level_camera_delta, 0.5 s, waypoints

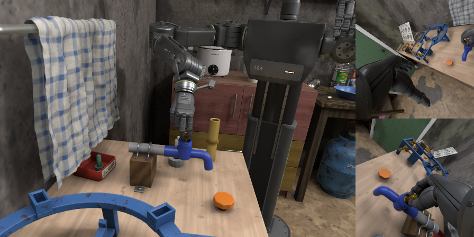R 42 306 666, 0 100 -1, -8 -1 -100, 4, tips 11 30 104, 20 47 105, 4 47 105, -9 36 47, -18 35 43. L 394 8 661, 0 100 0, 49 0 87, 81, tips 13 10 103, 18 -89 104, 3 -89 105, -11 -90 102, -24 -88 86. Base. Camera 1315, 2 36 93, 100 -6 0

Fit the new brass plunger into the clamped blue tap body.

R500506500501500500501t500499500i500501500m500501500r501499501l501499501 L498500499 B500500500
